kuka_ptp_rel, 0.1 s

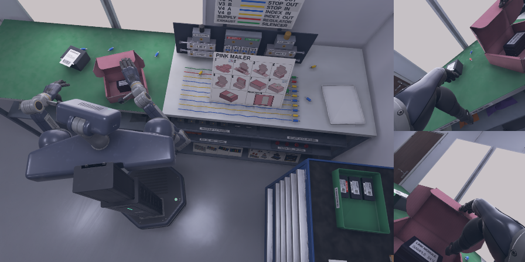R joints 32 22 -61 118 -10 -42 27, 541 -25 1017, 75 28 -60, 57 20 80, 96, tips 15 -12 123, 20 99 126, 4 104 125, -12 107 122, -28 103 103. L joints 49 34 -15 122 44 -104 -13, 448 311 989, 26 -6 -96, -94 20 -26, 96, tips 14 12 123, 21 -106 124, 4 -106 125, -12 -107 122, -28 -103 103. Torso joints 521. Base. Camera -324 -330 2140, 38 -3 -92, -12 -99 -1

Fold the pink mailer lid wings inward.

R: PTP_REL {A1 0.90, A2 -1.45, A3 -0.79, A4 2.82, A5 0.00, A6 -1.70, A7 -1.55}
R: SET_index({index_x 0.3, index_y 1.2, index_z -0.2})
R: SET_middle({middle_x 0.0, middle_y 0.9, middle_z -0.2})
L: PTP_REL {A1 0.01, A2 0.05, A3 0.03, A4 0.01, A5 0.05, A6 -0.04, A7 0.02}
